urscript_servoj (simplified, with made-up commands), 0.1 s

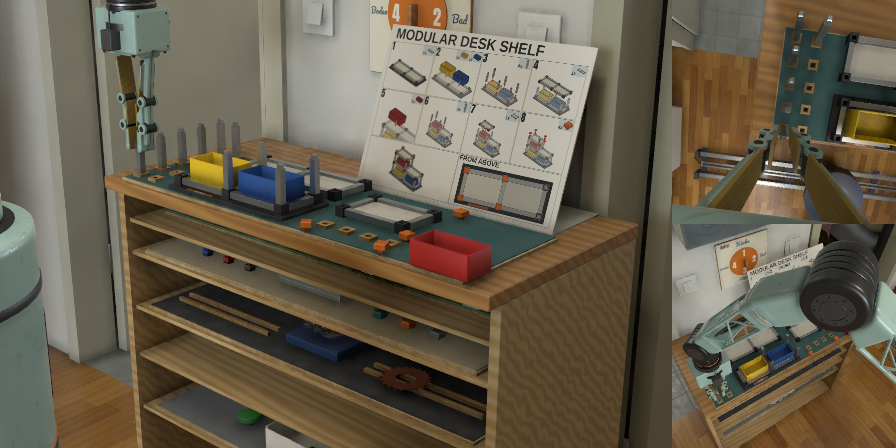R joints -38 49 93 0 38 37, 698 517 84, 0 0 -100, 1 -100 0, 22. Torso joints 162. Camera -450 -1080 558, 69 65 -32, 69 -73 -1
servoj([-0.6575, 0.8532, 1.6201, 0.0054, 0.6714, 0.6463])
rq_move(223)
set_torso([0.162])

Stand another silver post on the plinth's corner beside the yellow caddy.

servoj([-0.6566, 0.8558, 1.6277, 0.0094, 0.6524, 0.6422])
rq_move(255)
